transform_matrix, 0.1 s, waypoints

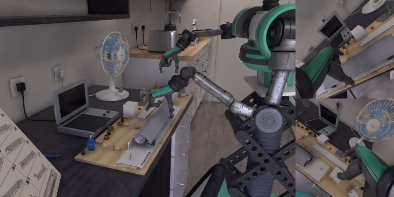R 446 -228 202, 0 27 -96, 100 -5 -1, 45, tips 15 5 125, 16 86 126, 6 44 74, -10 40 66, -21 39 60. L 478 119 102, 10 -1 -100, -97 24 -10, 70, tips 15 12 123, 15 -101 125, 6 -44 74, -10 -41 66, -22 -39 59. Base. Camera 423 1130 511, 10 -94 -33, -99 -10 0
right matrix: 0.050 0.999 0.001 0.446 0.961 -0.048 0.273 -0.228 0.272 -0.013 -0.962 0.202; gripper: 0.045; thumb: 0.015 0.005 0.125; index: 0.016 0.086 0.126; middle: 0.006 0.044 0.074; ring: -0.010 0.040 0.066; little: -0.021 0.039 0.060
left matrix: -0.239 -0.966 0.097 0.478 -0.971 0.239 -0.014 0.119 -0.010 -0.098 -0.995 0.102; gripper: 0.070; thumb: 0.015 0.012 0.123; index: 0.015 -0.101 0.125; middle: 0.006 -0.044 0.074; ring: -0.010 -0.041 0.066; little: -0.022 -0.039 0.059
base: 0.000 0.000 0.000

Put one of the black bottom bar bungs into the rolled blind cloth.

right matrix: 0.069 0.998 -0.007 0.431 0.967 -0.065 0.245 -0.282 0.244 -0.024 -0.970 0.180; gripper: 0.019; thumb: 0.015 0.022 0.125; index: 0.016 0.066 0.125; middle: 0.006 0.043 0.074
left matrix: -0.238 -0.966 0.098 0.478 -0.971 0.237 -0.023 0.119 -0.001 -0.100 -0.995 0.101; index: 0.015 -0.105 0.124; ring: -0.010 -0.041 0.065; little: -0.022 -0.040 0.059
